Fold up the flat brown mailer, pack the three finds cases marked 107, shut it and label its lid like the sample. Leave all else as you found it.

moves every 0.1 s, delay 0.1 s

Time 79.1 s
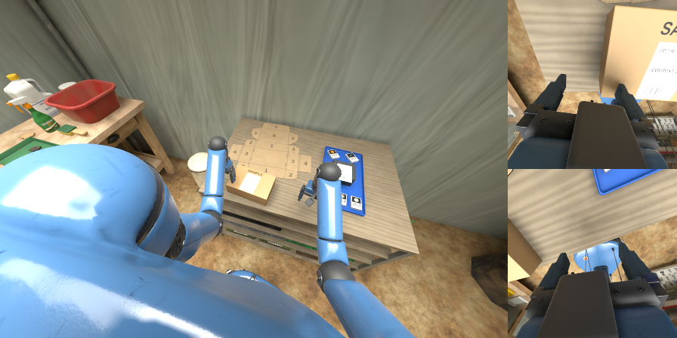C552 R569673338500600500587500451094e562640263 L467680380500600500587500451094e465646304 E530551

hold
R493499506503499503500 L501499506500501495500
R482499516507496506500 L503498515499503487500
R470498526511495509500 L502495528499504480500
R460496534515495512500 L499490540500504474500
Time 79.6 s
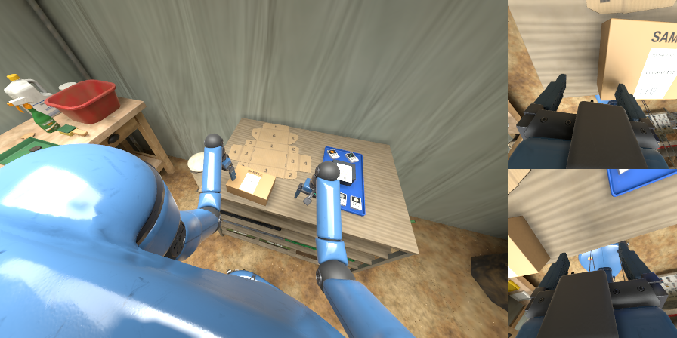C552 R564673343494600507589509454094e562640263 L468679385513599499585488448094e463645307 E530551

R456495537516497513500 L499484545500503472500
R454495536515499513500 L500480546500504473500
R454494534515500512500 L502479540501504476500
R456494534514501511500 L504480530502503480500
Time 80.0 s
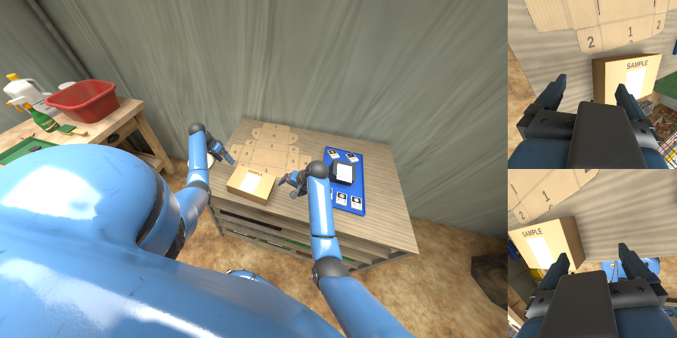C552 R544671359475592529586535463094e559639264 L468672404551586496570456444094e454632325 E530551

R456495534513502509500 L504486517502501487500
R456496534512503507500 L502493506
R457497534511502505500 L500498501501500499500
R459497535510500502500
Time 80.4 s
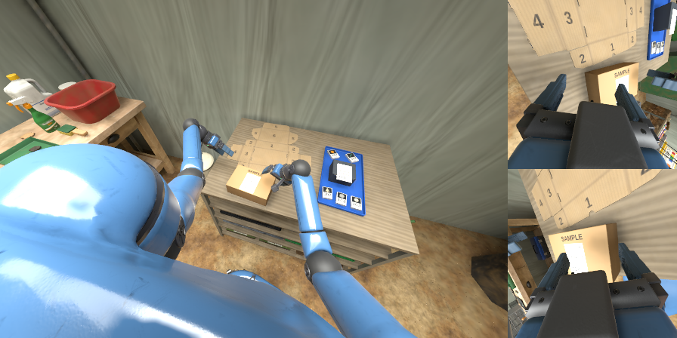C552 R525669374465582546579552468094e554636268 L469668410564576497561446442094e449623334 E530551

R464498532508498499500
R471498526506498497500
R482498516504498498500
R492499506502499499500
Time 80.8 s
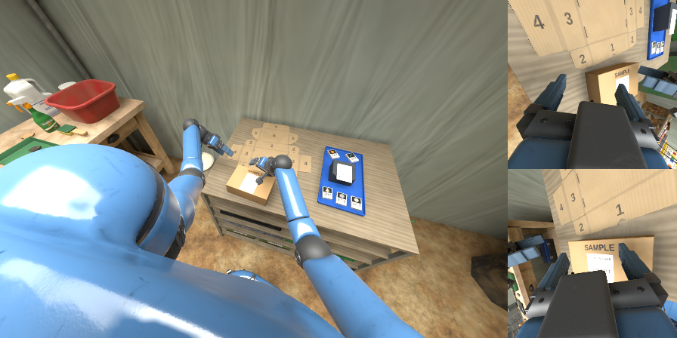C552 R510669387465577553581554476094e547629276 L469668410565576497561446441094e449623334 E530551

hold
R501499499
hold
B499496502
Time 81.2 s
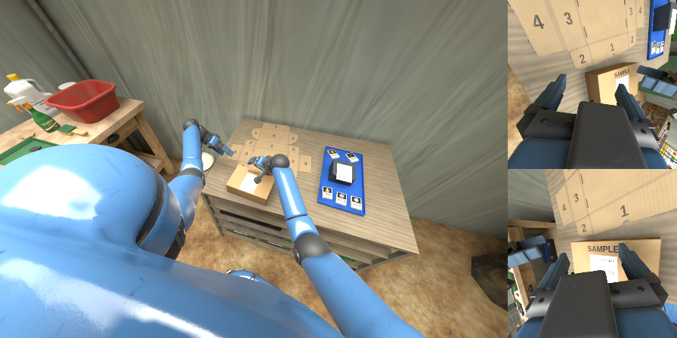C552 R509668388465577554581553477094e545627278 L469668410564576497561446441094e449623334 E530551

B498485507
B496470513
B495457519
B494448522
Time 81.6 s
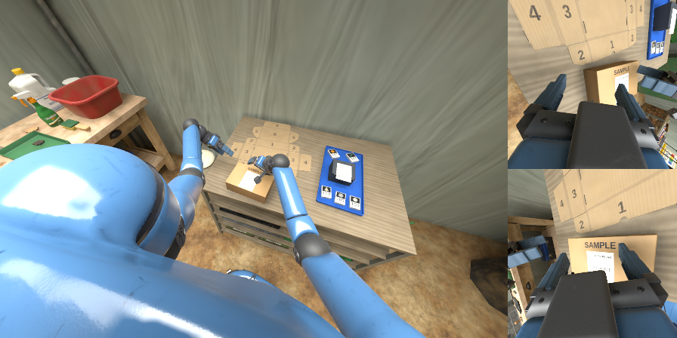C552 R510669387466577553582553476094e546627277 L470669410565576497560446442094e450623334 E529551

B493445524
B493448523
B495456520
B497466516
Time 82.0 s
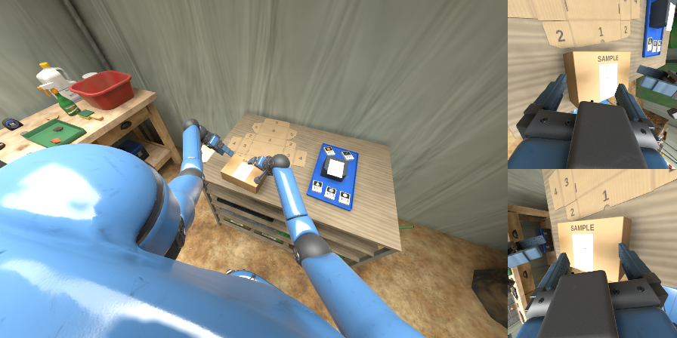C551 R509668388465576554581554477094e543627280 L469667411564577497561447441094e446623338 E530551

B498480510
hold
hold
R497501501
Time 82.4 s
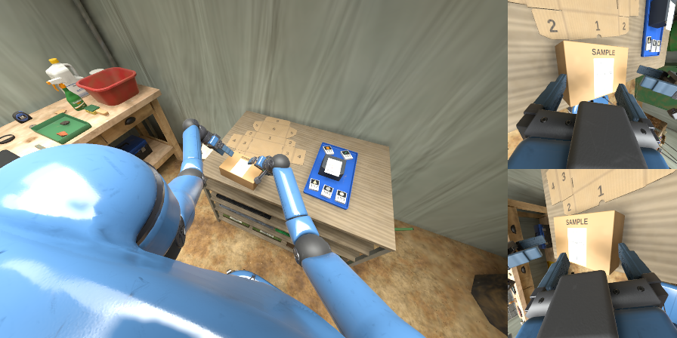C552 R509668388465576554581554477094e544627278 L468667411564577497561447441094e448623335 E530551

hold
hold
hold
hold
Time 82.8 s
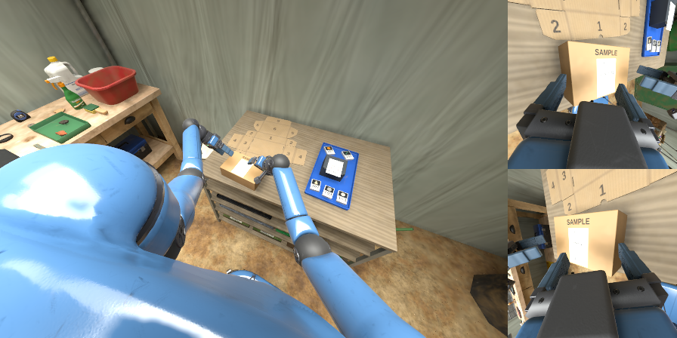C552 R510669387465577554581553477094e546627277 L469668410565576497561446441094e450623334 E530551

hold
hold
hold
R498508501 L501509500
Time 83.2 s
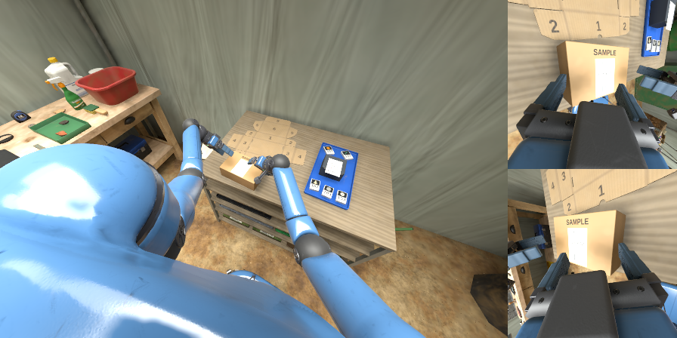C552 R509669387465577554581553477094e546627277 L469668410564576497561446441094e449623334 E530551

R497517503 L504519499
R495523504 L505525498
R495525503 L505526498
R495522502 L504522497
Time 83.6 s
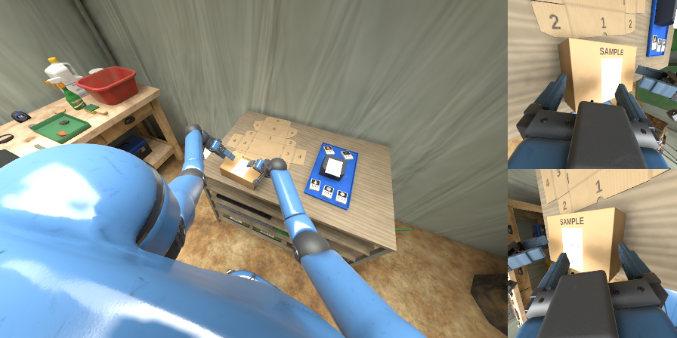C552 R508677389465577554581553477094e545626279 L470676410565576497561446441094e449623334 E530551

R496517502 L504516497
R498511501 L504510497
R499506500 L504505497
hold
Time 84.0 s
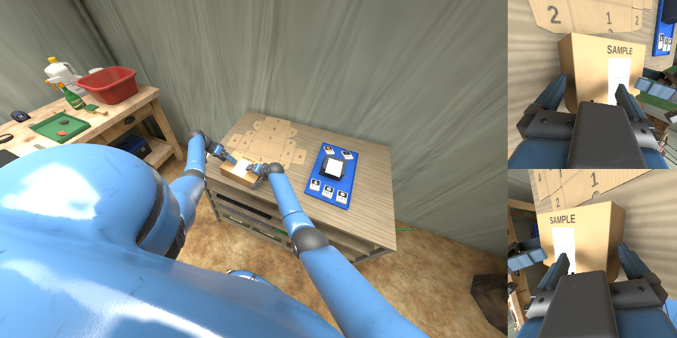C552 R506684390465577554581553477094e544623281 L472683409565576497561446441094e451624334 E530551

hold
R500500500
hold
L500500500
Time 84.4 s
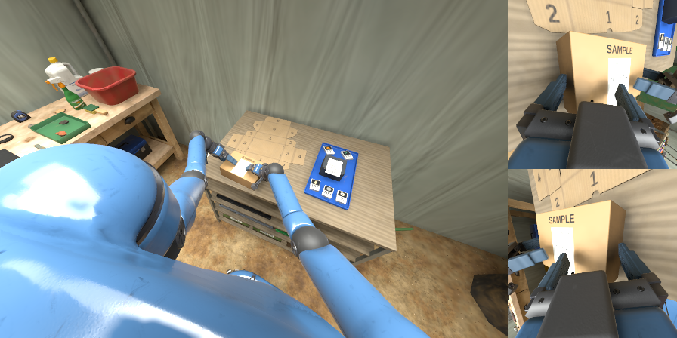C552 R506684390465577554581553477094e543623281 L473683409564576497561446441094e451624333 E530551

hold
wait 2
R501499499 L501499499
hold
hold
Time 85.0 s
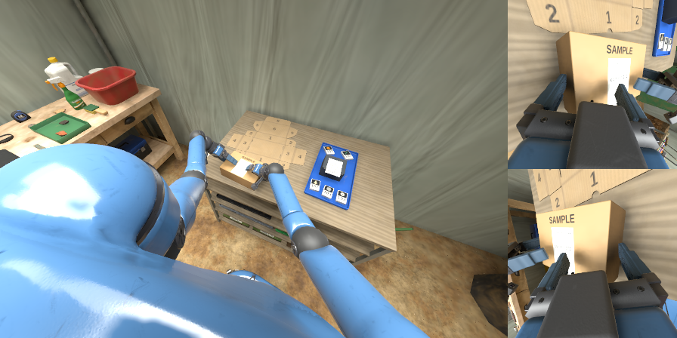C552 R506684389465577554581553477094e544623281 L473683408564576497561446441094e451625333 E530551

hold
R500499500500500500497
hold
R499500500
R499500500500500500497
R500500500
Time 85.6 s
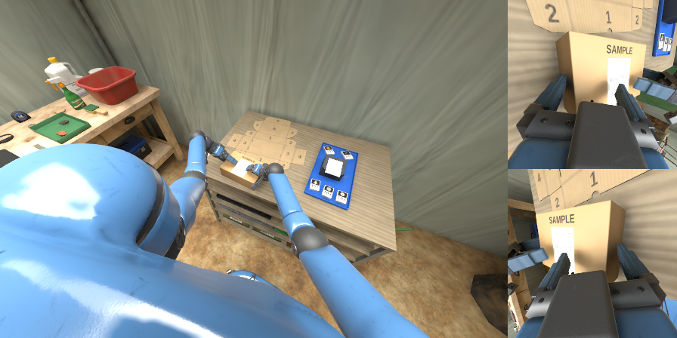C552 R506684390465577554581553477088e544623281 L473683408564576497561446441094e451625333 E530551

R501500500500500500497
hold
R500499499500500500497
hold
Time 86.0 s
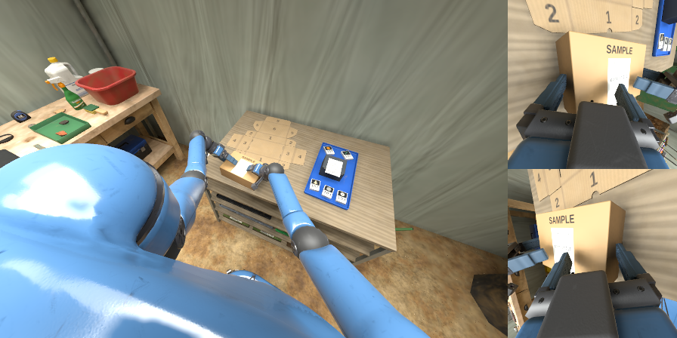C552 R506684390465577554581553477082e544623282 L473683408564576497561446441094e451625333 E530551

R500500500500500500497
hold
R499499500501500500497
hold
